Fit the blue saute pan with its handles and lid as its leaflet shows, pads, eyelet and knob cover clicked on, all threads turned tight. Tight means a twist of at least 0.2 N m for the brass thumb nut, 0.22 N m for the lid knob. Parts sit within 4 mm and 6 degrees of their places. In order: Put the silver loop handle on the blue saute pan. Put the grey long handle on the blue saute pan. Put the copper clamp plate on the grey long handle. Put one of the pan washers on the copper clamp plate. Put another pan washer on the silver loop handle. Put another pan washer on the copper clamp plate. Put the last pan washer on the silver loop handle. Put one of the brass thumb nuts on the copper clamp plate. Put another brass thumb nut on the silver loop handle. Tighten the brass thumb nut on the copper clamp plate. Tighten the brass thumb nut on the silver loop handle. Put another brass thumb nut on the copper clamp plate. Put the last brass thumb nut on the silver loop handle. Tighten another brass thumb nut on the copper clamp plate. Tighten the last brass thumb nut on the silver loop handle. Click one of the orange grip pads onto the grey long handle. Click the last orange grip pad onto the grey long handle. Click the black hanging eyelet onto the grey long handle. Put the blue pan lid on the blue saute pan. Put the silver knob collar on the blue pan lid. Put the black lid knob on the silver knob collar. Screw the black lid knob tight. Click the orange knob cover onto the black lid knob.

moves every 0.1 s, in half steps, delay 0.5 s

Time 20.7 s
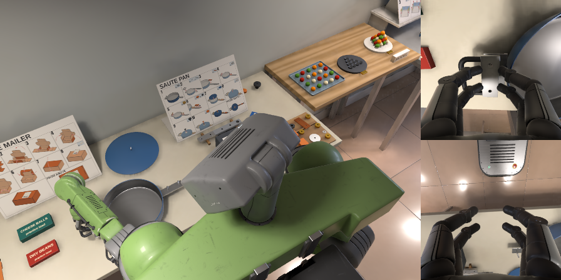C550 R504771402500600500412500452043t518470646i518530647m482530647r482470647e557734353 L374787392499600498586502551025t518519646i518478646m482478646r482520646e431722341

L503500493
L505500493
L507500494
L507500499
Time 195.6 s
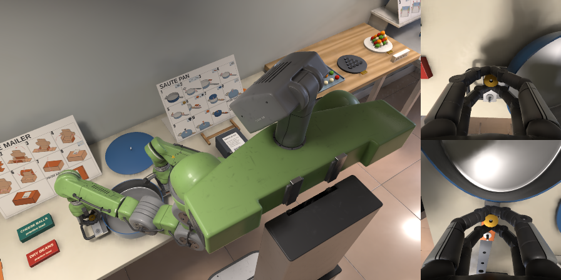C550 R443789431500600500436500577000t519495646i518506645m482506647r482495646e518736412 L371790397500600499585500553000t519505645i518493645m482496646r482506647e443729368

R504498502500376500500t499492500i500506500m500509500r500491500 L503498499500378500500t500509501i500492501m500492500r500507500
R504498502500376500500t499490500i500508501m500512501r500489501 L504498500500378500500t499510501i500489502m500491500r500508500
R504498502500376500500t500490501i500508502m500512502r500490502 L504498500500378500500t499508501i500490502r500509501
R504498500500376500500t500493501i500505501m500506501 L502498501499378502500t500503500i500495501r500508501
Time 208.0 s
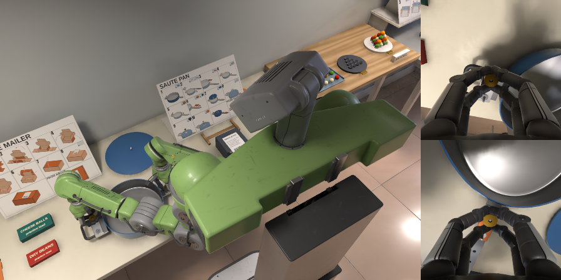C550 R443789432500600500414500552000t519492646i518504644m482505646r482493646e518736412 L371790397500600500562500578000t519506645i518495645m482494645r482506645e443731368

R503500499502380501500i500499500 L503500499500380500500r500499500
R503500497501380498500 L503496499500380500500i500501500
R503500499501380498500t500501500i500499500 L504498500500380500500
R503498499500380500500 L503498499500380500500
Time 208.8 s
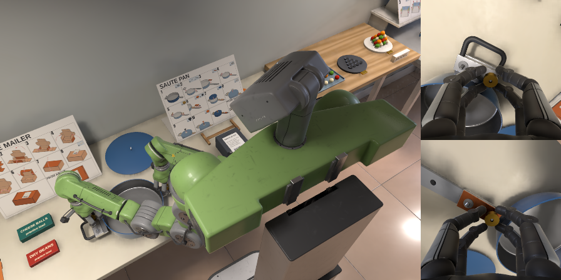C550 R443790432500600500465500406014t519485646i518516647m482515646r482485647e518734412 L371790397500600500412500548015t519515647i518484647m482485646r482516647e443736368

R504500500502380501500t500505500i500494498m500496500r500503499 L503498499500382500500t500495500i500505500m500504500r500495500
R502500505502386501500i500492497m500496500 L502498501500388500500t500495500i500505500r500495500
R499500506502428501500t499500500i500491497m500495500 L502498501500430500500t500495500i500505500m500505500r500495500
R498500505502480501500i500490496m500495500 L501500503500484500500t500499500i500500499m500505500r500495500
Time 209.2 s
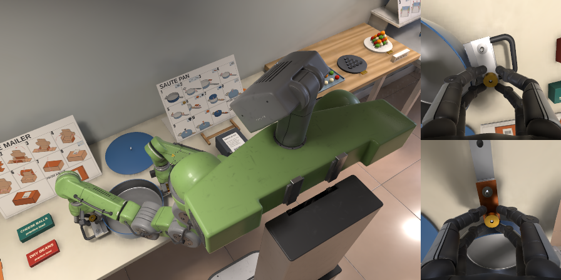C550 R443789432500600500549500413017t519486646i518519648m482515646r482483647e518732412 L372791397500600500407500464015t519515647i518485647m482485646r482515647e443739368

R498500504502540501500i500492497m500495500 L501500503500544500500i500499500r500495500
R497500501501584503500i500493497m500495500 L502500501500592500500m500505500r500495500
R499500497499610502500t499504499i500493498m500497499r500504499 L502498501500616500500t499495498i500505499m500503498r500497498
R503500497500616500500t500509496i500490497m500492495r500511496 L500496500500622500500t499492496i500511495m500509495r500491495
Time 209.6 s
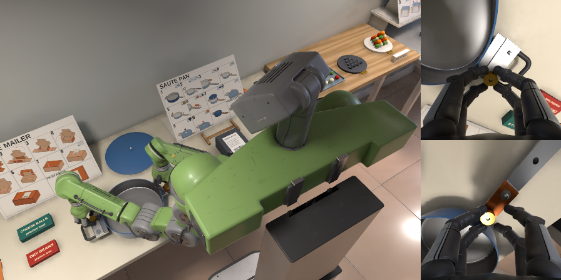C550 R444789431500600500598500478032t520486647i518534650m482512646r482485647e518730412 L372790397500600500466500406007t519511647i518489647m482488646r482512647e442740368

R503500497500618500500t500514494i500484495m500487492r500517493 L500496500500622500500t499489495i500518492m500515492r500485492
R503498499500618500500t500512495i500486496m500487493r500515494 L500496500499622502500m500515493r500484492
R504498502500620500500r500513495 L500496500501624503500
R505496502502622501500t500506498i500496500m500489496r500510496 L502496501500624500500r500485493
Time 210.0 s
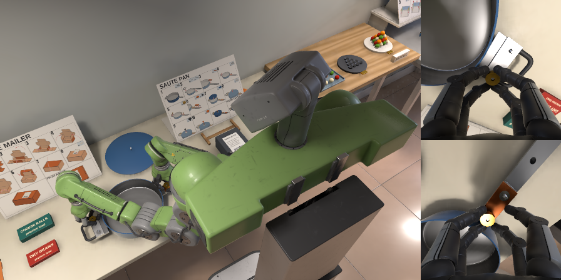C550 R443789432500600500591500458029t518486647i518531647m482507647r482484647e518731412 L372791397500600500447500415006t520511647i518489647m482492647r482507647e442740368

R507498503502622501500t500504500i500497500m500487495r500511496 L503496499500622500500
R509498504499620502500t500504499i500497500m500485493 L503496499500622500500i500515493
R510498502499620502500t499506498i500497499m500482491r500510495 L506496496500622500500
R510498498500622500500t499506498i500497499m500484492 L506496496500622500500r500484492
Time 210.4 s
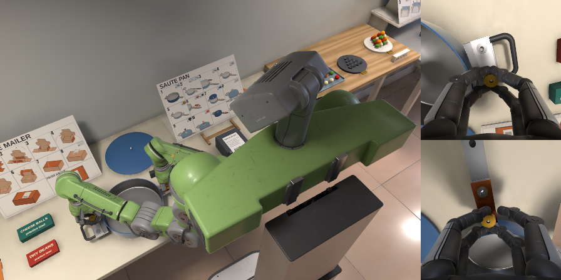C550 R443790432500600500528500404006t519495644i518517643m482501643r482493644e518733412 L371791397500600499401500485000t519504644i518493645m482494645r482506646e443738368

R508500497500622500500m500482491 L504496495502622501500
R506500496500622500500i500496499r500510496 L502496496502622501500t499495498
R503500497499620502500t499506497 L502498496500620500500t499499500i500510495m500506497r500488494
R506500496499620502500 L501498498500620500500
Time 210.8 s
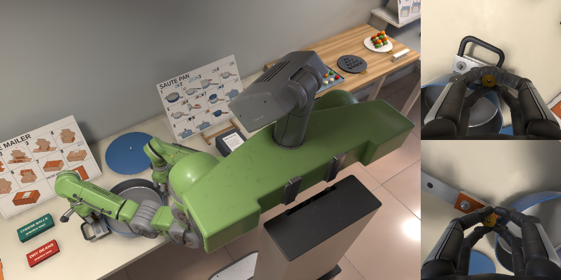C550 R442790432500600501445500417000t519498644i518513643m482504646r482497644e518734412 L371791398500600500426501567000t519502643i518495645m482498644r482506646e443736368

R506500496499620502500t500506498 L502498501500620500500t499498499i500513494m500507497r500486493
R504500495498614499500i500496499m500480490 L503498499500614500500i500510495m500506497r500486494
R501500498498574499500t499507497 L503498499500574500500t500498499i500511495m500505498r500487494
Rt499507496i500495498m500478490r500510495 Li500512495r500485494
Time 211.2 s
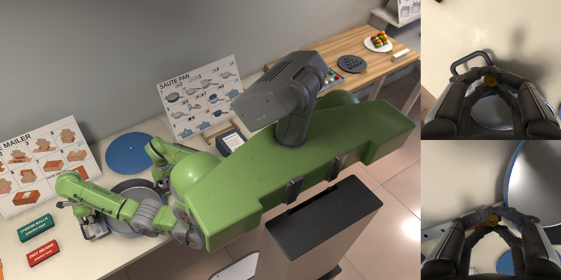C550 R443789432500600501401500489000t519500644i518513643m482506647r482498643e518735412 L372790397500600500504500600000t519501643i518493646m482499644r482507647e443733368

Rm500481490r500511495 Lt499496499i500514494m500507497r500483492
Lt499495498i500516492m500510495r500482491
R503502497500492500500t499506497m500481490 L504500500500492500500t499494497r500481490
R503502497500458500500t499501499i500496500m500487493r500506498 L504500500500450500500t499499499i500511494m500505497r500487493
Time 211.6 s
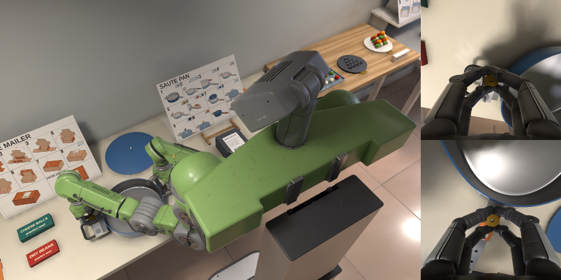C550 R443789432500600501426500568000t519500644i518512643m482506647r482498643e518736412 L371790397500600499578500563000t519502644i518493646m482500643r482508647e443730368

R503500497499420502500t500492501i500500502m500499497r500496501 L504498500500406500500t499507501i500501498m500495501r500498497
R503500499499398502500t500485503i500502503m500507499r500489503 L504498500502382501500t499511502i500494500m500489502r500506499
R501500498500392500500t499484503m500508500r500490502 L504498500502376501500t499510502i500492501m500490502r500508500
R499498497500392500500t499489502m500510501r500493501 L502498501500376500500t499508502r500509502
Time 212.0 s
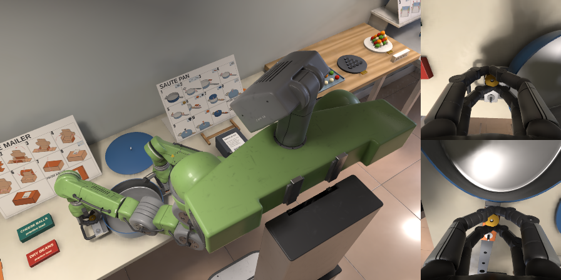C550 R443789432500600500435500576000t519501644i518513643m482507648r482498644e517736412 L371790397500600499585500553000t520502644i518492647m482498644r482509648e443730368

R503498497500394500500t500496500m500507500 L501498498500376500500t500503501
R503498499500396500500t500500499m500506500 L503498499500376500500
R502498501500404500500t500498499i500503500m500505500r500496500 L503498499500378500500
R498498505500438500500t500492500i500509500m500508500r500490500 L503496499499378502500
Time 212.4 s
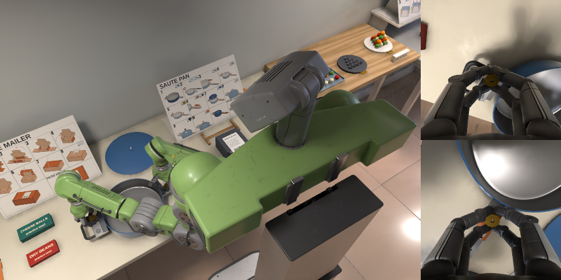C550 R443790432500600500408500539003t519494645i518513645m482507646r482492645e518736412 L372790397500600500544500590001t519508645i518492645m482492645r482507645e443732368

R495498511i500509500 L503498499499378502500
R493496512i500509500m500504500 L504498500500376500500
R493496510500500500500i500504500m500503501 L503498499500376500500
R493498510i500501500 L503498499500376500500
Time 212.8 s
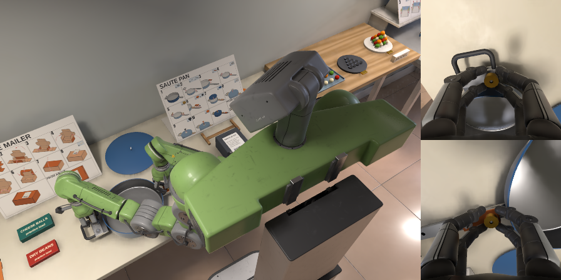C550 R443789432500600500407500464015t518484646i518515647m482517646r482486646e518735412 L371791397500600500457500590015t518515647i518485647m482485647r482515647e443735368

R493498510i500499500m500503501 L503498499500378500500
R495500511 L502498501500378500500
R496500509 L502498501500378500500
R498500505i500501501 L503498499500378500500
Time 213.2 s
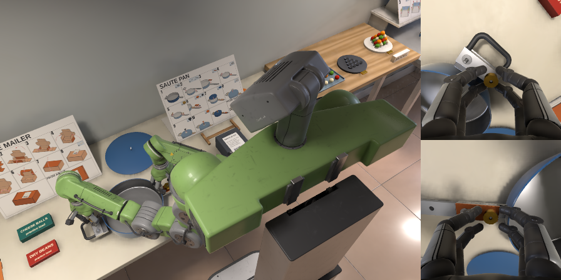C550 R441789434500600500420500440031t518477646i518524647m482523646r482477646e516733413 L372790397500600500403500523015t519515647i518485647m482485647r482515647e443737368

Ri500502501 L503498499502378501500
L503498499500376500500
Ri500503501m500502500 L501498498500376500500
L501498498500378500500
